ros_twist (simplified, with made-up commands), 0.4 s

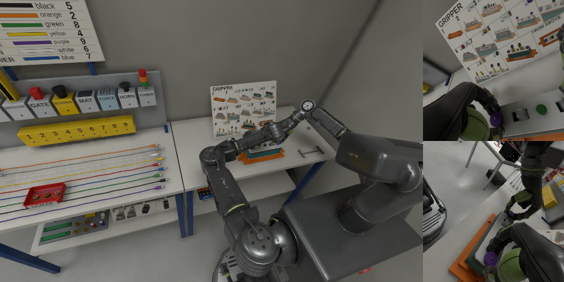R 520 -216 95, 0 -1 -100, -11 99 -1, 21, tips 15 28 125, 24 63 126, 6 64 126, -10 40 66, -22 39 59. L 524 -45 97, -1 -2 -100, -96 -29 2, 23, tips 15 -25 124, 24 -63 125, 7 -64 126, -10 -40 66, -22 -39 60. Base. Camera -38 390 815, 65 -24 -72, -28 -96 7

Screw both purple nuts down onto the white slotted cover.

right_twist: {linear: {x: 0.001, y: -0.001, z: 0.000}, angular: {x: 0.00, y: -0.02, z: -1.20}}
right_gripper: {position: 0.005}
right_thumb: {thumb_x: 0.003, thumb_y: 0.028, thumb_z: -0.009}
right_index: {index_x: -0.003, index_y: -0.008, index_z: -0.004}
right_middle: {middle_x: 0.000, middle_y: -0.005, middle_z: -0.006}
right_ring: {ring_x: 0.000, ring_y: 0.000, ring_z: -0.006}
right_little: {little_x: 0.002, little_y: 0.000, little_z: -0.008}
left_twist: {linear: {x: 0.000, y: -0.001, z: 0.001}, angular: {x: -0.01, y: -0.01, z: -1.20}}
left_gripper: {position: 0.005}
left_thumb: {thumb_x: 0.003, thumb_y: -0.034, thumb_z: -0.007}
left_index: {index_x: -0.001, index_y: 0.012, index_z: -0.004}
left_middle: {middle_x: -0.002, middle_y: 0.013, middle_z: -0.006}
left_ring: {ring_x: 0.000, ring_y: 0.000, ring_z: -0.008}
left_little: {little_x: 0.002, little_y: 0.000, little_z: -0.008}
cmd_vel: {linear: {x: 0.000, y: 0.000}, angular: {z: 0.000}}
